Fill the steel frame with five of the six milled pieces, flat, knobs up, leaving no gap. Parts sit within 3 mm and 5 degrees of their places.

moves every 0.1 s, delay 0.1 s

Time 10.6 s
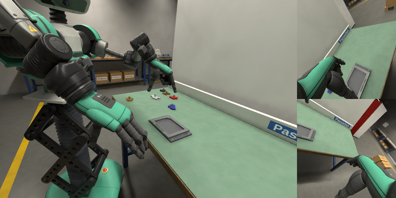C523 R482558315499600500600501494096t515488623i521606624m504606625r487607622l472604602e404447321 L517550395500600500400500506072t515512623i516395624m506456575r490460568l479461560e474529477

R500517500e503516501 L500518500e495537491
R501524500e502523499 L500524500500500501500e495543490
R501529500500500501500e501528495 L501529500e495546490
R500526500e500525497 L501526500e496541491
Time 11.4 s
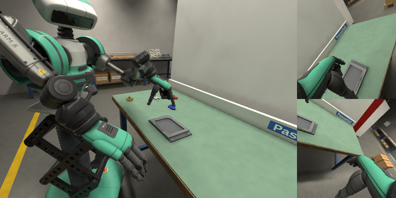C523 R482577315498600500600502494096t515488623i521606624m504606625r487607622l472604602e404466319 L517570395499600500400499506072t515512623i516395624m506456575r490460567l479461559e471562470

R500511500e502511513 L499510500e498530487
R499503500e500504510 L499503500500500499500e497519489
Re499500503 Le497506494
hold
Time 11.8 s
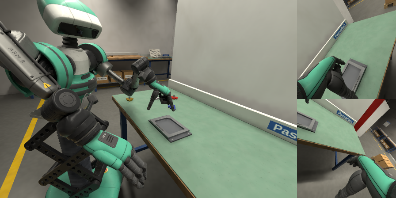C523 R482581315499600500600501494096t515488623i521606624m504606625r487607622l472604602e404469323 L517573395499600499400499506072t515512623i516395624m506456575r490460567l479461559e470570465

L499501500
hold
Le503497503
L500500500e512486512
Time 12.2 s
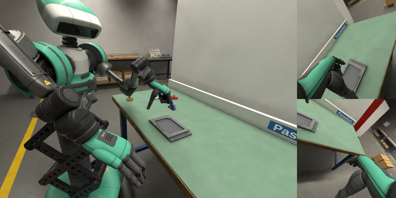C523 R482581315499600500600501494096t515488623i521606624m504606625r487607622l472604602e404469322 L516573395500600500400500506072t515512623i516395624m506456575r490460567l479461559e470570466

L500499500e519475520
Le521469522
Le519466521
Le517464519
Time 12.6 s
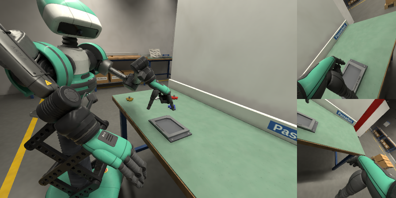C523 R482581315499600500600501494096t515488623i521606624m504606625r487607622l472604602e404469322 L517573395500600500400500506072t515512623i516395624m506456575r490460567l479461559e478557475

L500499500e514461517
Le512459514
Le509457512
Le507457509
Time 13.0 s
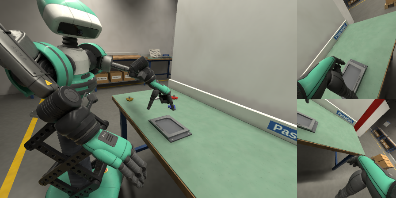C523 R482581315499600500600501494096t515488623i521606624m504606625r487607622l472604602e404469322 L517573395500600500400500506072t515512623i516394624m506456575r490460567l479461559e484540481

Le504456506
L500499500e501458503
Le499472502
hold
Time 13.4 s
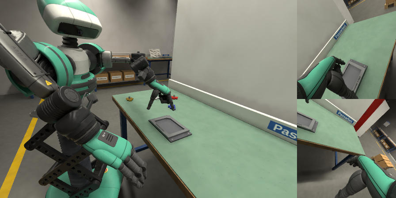C523 R482581315499600500600501494096t515488623i521606624m504606625r487607622l472604602e404469322 L517573395499600500400499506072t515512623i516394624m506456575r490460567l479461559e484524483

hold
hold
hold
L502501511t500496501i500504501
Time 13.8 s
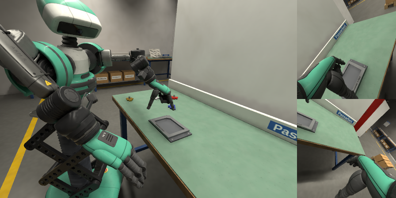C523 R482581315499600500600501494096t515488623i521606624m504606625r487607622l472604602e404469322 L517573395499600500400499506072t515512623i516394624m506456575r490460567l479461559e484523483

L504501525t500490501i500509501
L507502541t500489501i500511501
L509503554t500487500i500513500e489501550
L510503561t500488500i500513500e483500556
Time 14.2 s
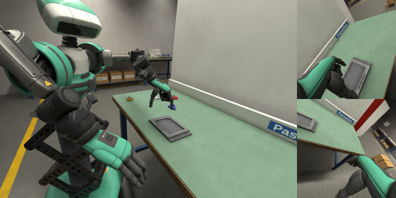C523 R482581315499600501600501494096t515488623i521606624m504606625r487607622l472604602e404469322 L519574408499600500400499506056t515502624i516405625m506456575r490460567l479461559e481524499

L510503563t500487500i500513500e477501557
L510503563t500486500i500513500e473502552
L510503563501500500500t500488500i500513500e469503549
L511503563t500490500i500510500e465503546
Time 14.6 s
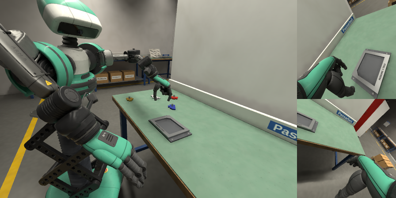C523 R482581315499600500600501494096t515488623i521606624m504606625r487607622l472604602e404469322 L523575435500600500400500506032t515486624i516422625m506456575r490460567l479461559e469525522

L511504563t500493500i500504500e463503541
L510504564t500499500i500502500e462503535
L510504564t500498500i499501500e461503531
L511503563500499500500t500493498i500509498m500500499r500500499l500500499
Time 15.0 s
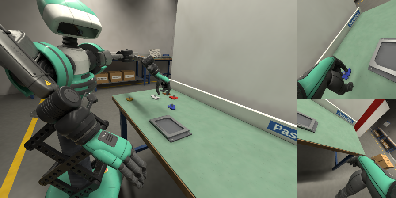C523 R482581315499600500600501494096t515488623i521606624m504606625r487607622l472604602e404469322 L527577463500600500400500506021t515479624i516428625m506456575r490460567l479461559e452527538

L511503563t500499500i500501500l500499500
L510503563t501491499i501508499r500500499
L510503564t500502501i500496501m500500501l500500501
L511504564i499497501
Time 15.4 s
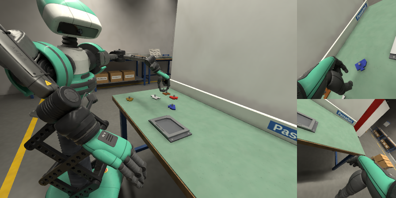C523 R482581315499600500600501494096t515488623i521606624m504606625r487607622l472604602e404469322 L531578490500600500400500505013t516473624i516434625m506456574r490460566l479460559e437528545

L511504563
L510503562
L510503563
L510503563
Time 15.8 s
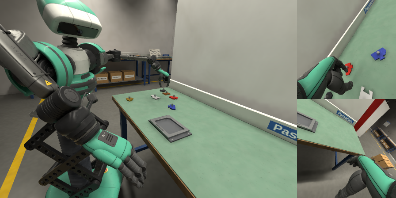C523 R482581315499600500600501494096t515488623i521606624m504606625r487607622l472604602e404469322 L535580518500600500400500505018t515476624i515430626m506456575r490460566l478461560e430528548

L510504563
L511505563
L511508562501500500500
L510514558e514499496
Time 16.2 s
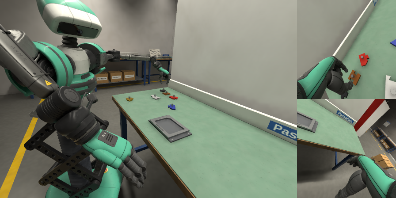C523 R482581315499600500600501494096t515488623i521606624m504606625r487607622l472604602e404469322 L539582545500600499400500505018t515476624i515430626m506456575r490460566l478461560e432529547

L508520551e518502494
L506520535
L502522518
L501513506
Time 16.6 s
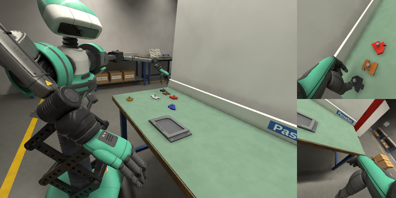C523 R482581315499600500600501494096t515488623i521606624m504606625r487607622l472604602e404469323 L542590564500600500400500505018t515476624i515430626m506456575r490460566l478461560e438530545

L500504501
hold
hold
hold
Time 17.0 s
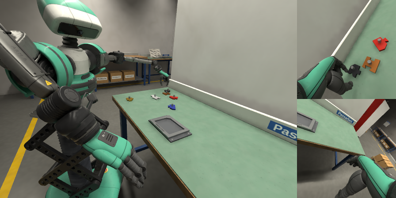C523 R482581315499600500600501494096t515488623i521606624m504606625r487607622l472604602e404469323 L542592565500600500400500505018t515476624i515430626m506456575r490460566l478461560e439531545

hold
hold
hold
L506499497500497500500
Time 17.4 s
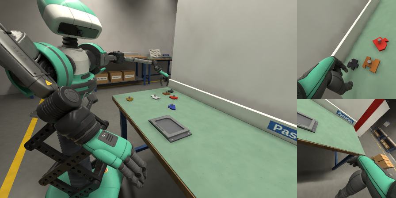C523 R482581315499600500600501494096t515488623i521606624m504606625r487607622l472604602e404469323 L542592565500600501400500505018t515476624i515430626m506456575r490460566l478461560e438531545

L513500494500494500500
L521500491500491500500
L524500490500490500500
L522499491500491500500
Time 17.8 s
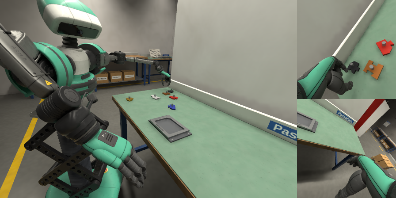C523 R482581315499600500600501494096t515488623i521606624m504606625r487607622l472604602e404469323 L548592562500600500400500495018t515476624i515430626m506456575r490460566l478461560e445531542

L515499494500494499500
L508499497501497499500
hold
hold
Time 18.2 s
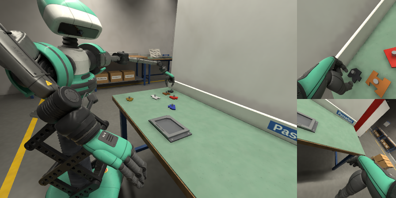C523 R482581315499600500600501494096t515488623i521606624m504606625r487607622l472604602e404469323 L554592560500600501401500487018t515476624i515430626m506456575r490460566l478461560e449531540

hold
hold
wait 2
L500500498502503500500
L501500496504507501500
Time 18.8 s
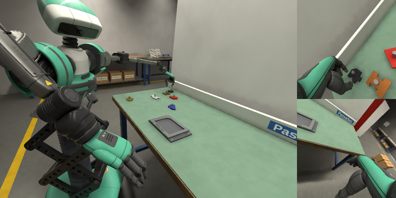C523 R482581315499600500600501494096t515488623i521606624m504606625r487607622l472604602e404469323 L554592560500600502401500489018t515476624i515430626m506456575r490460566l478461560e449531540

L502500495507513501500
L502500494510517500500
L502500493512519499500
L501500493512520498500
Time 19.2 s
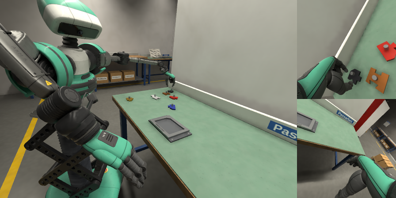C523 R482581315499600500600501494096t515488623i521606624m504606625r487607622l472604602e404469323 L555592558502599516401500512018t515476624i515430626m506456575r490460566l478461560e449532539

L501500494511520497500
L501500494511520497500
L501500494511519496500e495498503
L501500494510518495500
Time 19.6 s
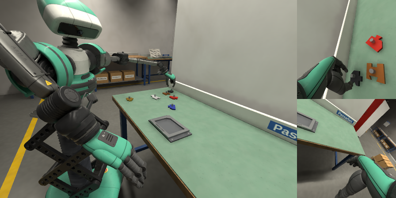C523 R482581315499600500600501494096t515488623i521606624m504606625r487607622l472604602e404469323 L556592556513594530409500541018t515476624i515430626m506456575r490460566l478461560e447532541

L500500495507514496500
L500501496504509498500
L500500498502504499500
hold
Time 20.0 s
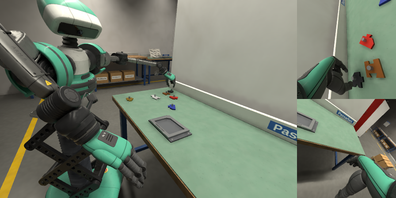C523 R482581315499600500600501494096t515488623i521606624m504606625r487607622l472604602e404469323 L557592554521591535416499554018t515476624i515430626m506456575r490460566l478461560e446532541

hold
hold
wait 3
L502504502t500494500i500506500
L504510503
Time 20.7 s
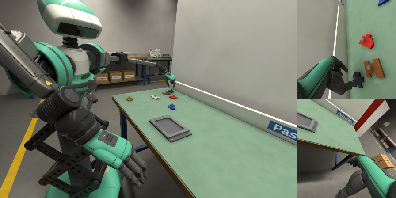C523 R482581315499600500600501494096t515488623i521606624m504606625r487607622l472604602e404469323 L557593555521591535415499553017t515475624i515430626m506456575r490460566l478461560e446532541

L505516505i500507500
L505519507t500495500i501507500
L504517506i501507500
L503512504t500496500i501507500
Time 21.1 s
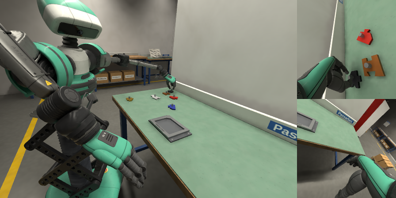C523 R482581315499600500600501494096t515488623i521606624m504606625r487607622l472604602e404469323 L559601557521591535415499553006t515468624i516440626m506456575r490460566l478461560e450536538

L502506502t500496500i501507500
Lt500499499i500503499
Lt500495498i500506497m500500499l500500499
Lt501490497i501510496m500500497r500500497l501500497
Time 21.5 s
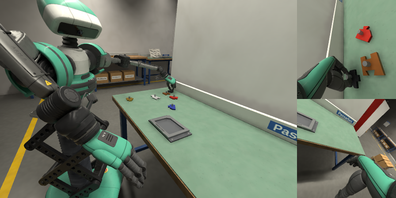C523 R482581315499600500600501494096t515488623i521606624m504606625r487607622l472604602e404469323 L559602558521591535415499553004t515468624i516443626m506456575r490460566l478461560e451537538

Lt501488497i502511496
Lm500500497r500500497l501499497
Lt500493498i501507498m500500497r500500497l501499497
Lt500496499i500504499m500500497
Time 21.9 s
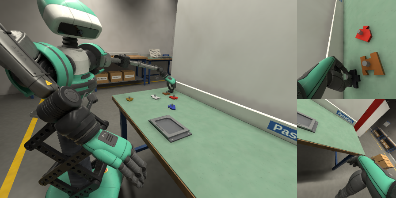C523 R482581315499600500600501494096t515488623i521606624m504606625r487607622l472604602e404469323 L559602558521591535415499553002t515467624i516443626m506456570r490460561l479460555e451537538

Lm500500497r500499497l500500498
Li501505498m500500497l500499499
hold
hold
hold
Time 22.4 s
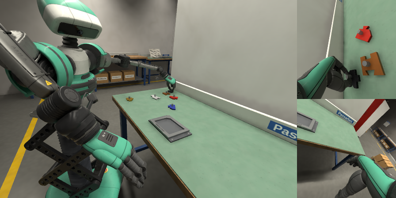C523 R482581315499600500600501494096t515488623i521606624m504606625r487607622l472604602e404469323 L559602558521591535415499553003t515467624i516443625m506456567r490459559l479459554e451537538

hold
L500498500
hold
hold
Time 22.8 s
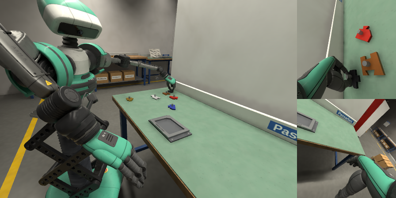C523 R482581315499600500600501494096t515488623i521606624m504606625r487607622l472604602e404469323 L560602558521591535415499553003t515468624i516443625m506456567r490459559l479459554e451537538

hold
L500491499
L500482498
L498469492500497500500
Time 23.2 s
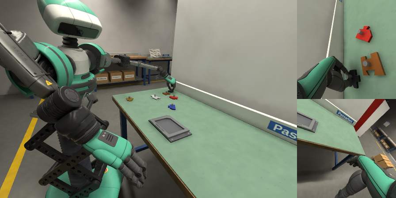C523 R482581315499600500600501494096t515488623i521606624m504606625r487607622l472604602e404469323 L560600557521591535415499553003t515468624i516443625m506456567r490459559l479459554e450535538

L496461482500492500500
L493468467500487500500t501493498
L490482454500484500500t501492498i501507498m500500499r500499499e490486506
L489492445500481500500t501491497i501508497m500500498l500500499
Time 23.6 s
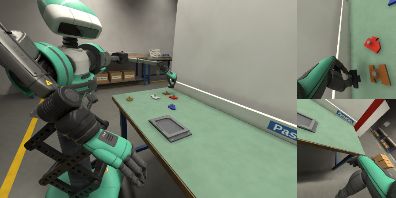C523 R482581315499600500600501494096t515488623i521606624m504606625r487607622l472604602e404469322 L557587547516591538409499542003t515467624i516443625m506456567r490459559l479459554e445529542

L489496441500479499500t500490497i501509497m500500497r500499498l500500498
L489499438500478499500t501489497i502510497
L488498438500477499500m500499498r500499498l500499498
L488498438500478500500e530498480
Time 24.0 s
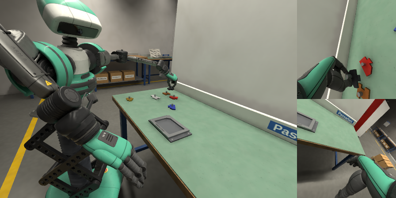C523 R482581315499600500600501494096t515488623i521606624m504606625r487607622l472604602e404469322 L552586522505591541401500512002t516467624i516443626m506456564r490458557l478459552e450528539

L488499438499478500500t500490497e534497474
L488499438499478500500e538499467
L488500438500478500500e538500461
L487501438500478501500e538502455
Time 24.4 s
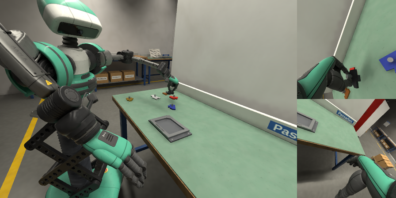C523 R482581315499600500600501494096t515488623i521606624m504606625r487607622l472604602e404469322 L547586495493591540402501480003t516467624i517443626m506455563r490457556l478458551e466528526

L487499438500478501500e535503450
L487500439500478501500e531505446
L488499439500478500500e526506442
L487500439500479500500e521503439
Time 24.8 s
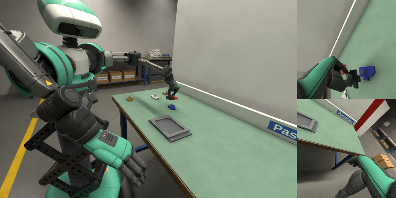C523 R482581315499600500600501494096t515488623i521606624m504606625r487607622l472604602e404469322 L542586469480591536414500450003t515467624i517443626m506455563r490457556l478458551e480530503

L486500439500479501500e516492435
L487500440500479501500e510485431
L488499440500479500500e502491429
L488504442500483499500e495505433
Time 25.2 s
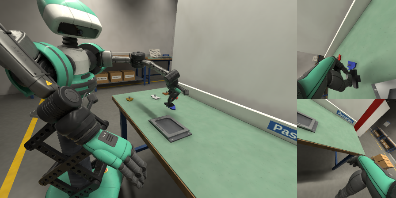C523 R482581315499600500600501494096t515488623i521606624m504606625r487607622l472604602e404469322 L536587442469591528434500425003t515467624i517443626m506455563r490457556l478458551e485527474

L488512447500488499500e490517437
L490518462500493500500
L495520480499497500500
L499515493
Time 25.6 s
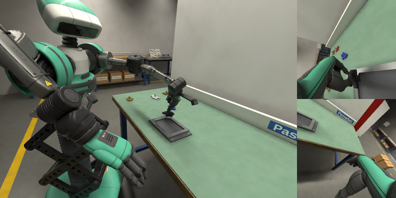C523 R482581314499600500600501494096t515488623i521606624m504606625r487607622l472604602e404469322 L532592422465591523447501415003t515467624i517443626m506455563r490457556l478458551e481534454

hold
hold
hold
L500499500
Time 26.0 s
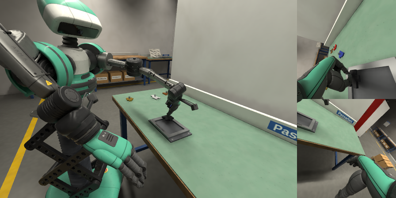C523 R482581315499600500600501494096t515488623i521606624m504606625r487607622l472604602e404469322 L532595421465591522447500415003t515467624i517443626m506455563r490457556l478458551e481534453

Lt502490497m500500499
hold
hold
L498502501501499500500
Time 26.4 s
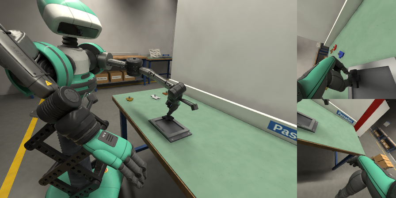C523 R482581315499600500600501494096t515488623i521606624m504606625r487607622l472604602e404469322 L532595421465591522447500415003t516467624i517443626m506455563r490457556l478458551e481534453

L498505501
L498505500
L499502500
L500502500
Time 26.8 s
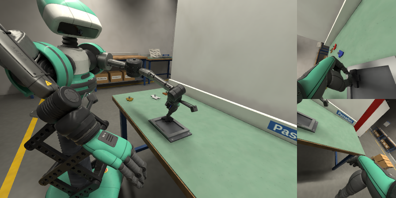C523 R482581315499600500600501494096t515488623i521606624m504606625r487607622l472604602e404469322 L531597422465591523448501415003t516467624i517443626m506455563r490457556l478458551e480536453

L500503500
L500504500
L500504501
L500504502
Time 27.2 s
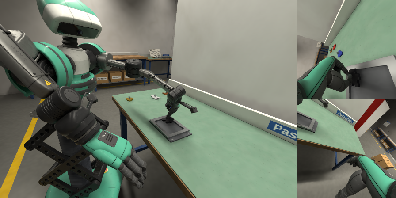C523 R482581315499600500600501494096t515488623i521606624m504606625r487607622l472604602e404469322 L531599422465591523448501415003t517468624i517444625m506455563r490457556l478458551e480537452

L500505502e500507501
hold
Lt499488497i501508497
hold
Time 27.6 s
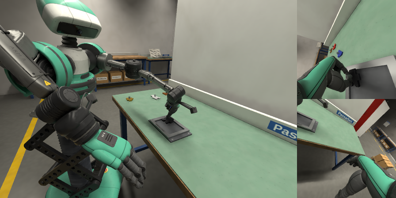C523 R482581315499600500600501494096t515488623i521606624m504606625r487607622l472604602e404469322 L532599422465591523448501415003t516468625i516445625m506455562r490457556l478458551e480538452

hold
L500502501
L500499501
L500496501
L500493501
L500492501
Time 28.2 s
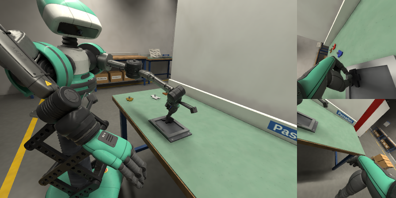C523 R482581315499600500600501494096t515488623i521606624m504606625r487607622l472604602e404469322 L532598422465591522448501415003t516468625i516444625m506455562r490457556l478458551e480537453

L499493500
hold
L500498500
hold
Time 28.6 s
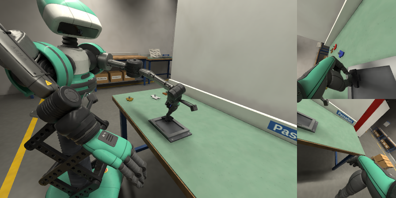C523 R482581315499600500600501494096t515488623i521606624m504606625r487607622l472604602e404469322 L531596422465591523448501415003t516467625i516444625m506455563r490457556l478458551e480536454

hold
Lt500489496l501501501
hold
hold
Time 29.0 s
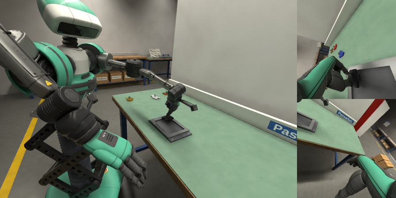C523 R482581315499600500600501494096t515488623i521606624m504606625r487607622l472604602e404469322 L532596422465591522448501415003t516467624i516444625m506455563r490457556l478459551e480536454

Ll501501501
hold
hold
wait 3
L499501500500502502500
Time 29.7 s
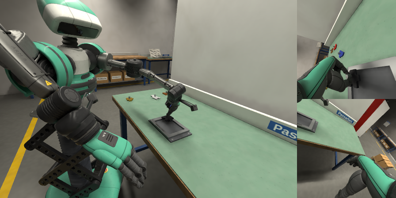C523 R482581315499600500600501494096t515488623i521606624m504606625r487607622l472604602e404469322 L531596422465591522448501415002t516467624i516444625m506455563r490457557l479460552e480536454

L499502499499503504500
L500502499
L500502499500501501500
L500502500
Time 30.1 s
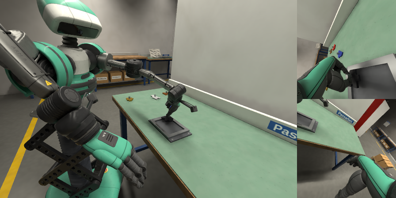C523 R482581315499600500600501494096t515488623i521606624m504606625r487607622l472604602e404469322 L531597422462590523445498416002t516467624i516444625m506455563r490457557l479460552e480537453

L500502500
L500503501
L499504501
L500504501
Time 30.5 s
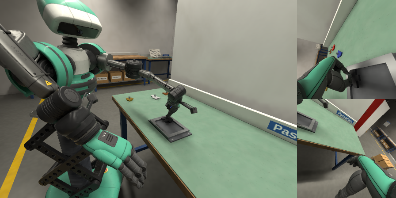C523 R482581315499600500600501494096t515488623i521606624m504606625r487607622l472604602e404469322 L531599422462590523445498417002t516467624i516444625m506455563r490457557l479460552e480538452

L500503500
hold
hold
hold
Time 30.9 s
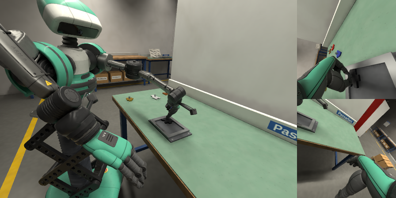C523 R482581315499600500600501494096t515488623i521606624m504606625r487607622l472604602e404469322 L531600422462590523445498417002t516467624i516444625m506455563r490457557l479460552e480538452

L500500500t500495499i501505499
L500501500t501500500i500501500
Lt500501500i500499500
Lt500502500i500498500
L500499501t500502500
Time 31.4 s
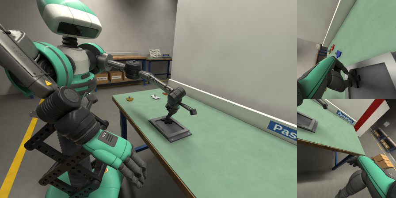C523 R482581315499600500600501494096t515488623i521606624m504606625r487607622l472604602e404469322 L531600422462590523445498417005t515469624i516442626m506455562r490457557l479460552e480539452

L500497501t500503500i499497500
L500492500t500508500i499490500m500501504r500501502l500501502
L500486501t500508500i499489500r500503504l500502503
L501477507499500498500t500505500m500501508r500502506l500501505
